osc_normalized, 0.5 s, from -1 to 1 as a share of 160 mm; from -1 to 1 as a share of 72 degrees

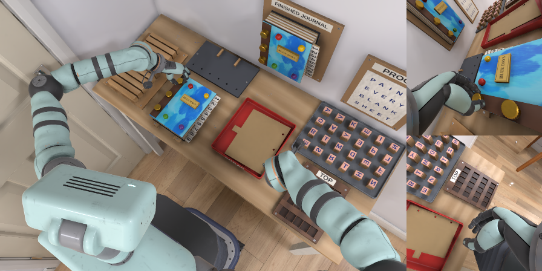R 393 -160 162, 29 64 -71, -28 -65 -71, 20, tips 13 23 104, 20 56 105, 5 56 105. L 547 275 61, -1 1 -100, -73 68 1, 14, tips 16 -27 104, 20 -53 104, 4 -55 104. Base. Camera 163 -223 1029, 24 29 -92, 54 -83 -12

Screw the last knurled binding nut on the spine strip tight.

[0.000, 0.000, 0.000, 0.000, 0.000, 0.000, 0.50, 0.000, 0.000, 0.000, 0.000, 0.000, 0.000, 0.000, 0.000, 0.000, 0.006, 0.002, -0.001, -0.006, 0.006, -0.817, 1.00, -0.025, 0.085, 0.059, 0.006, -0.045, 0.019, 0.000, -0.038, 0.026, 0.000, 0.000, 0.000]
